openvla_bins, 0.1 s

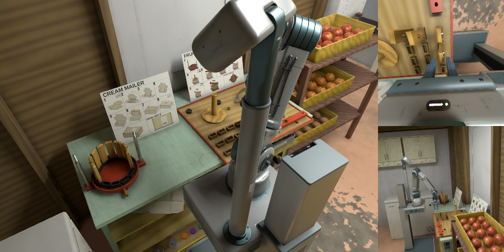R 285 -15 1256, 4 74 67, 50 56 -65, 26. Base. Camera 1005, -5 -74 -67

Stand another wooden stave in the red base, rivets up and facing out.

128 133 133 128 128 128 60 128 128 128
